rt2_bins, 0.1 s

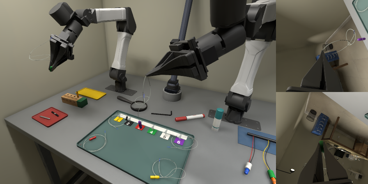R 411 -359 231, 80 7 -59, -44 74 -51, 7. L 432 68 291, 64 -65 -41, -14 43 -89, 0. Camera 751 217 422, -77 -44 -46, -49 87 -1

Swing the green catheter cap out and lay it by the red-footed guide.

0 128 147 124 138 137 127 242 129 129 122 128 128 128 255
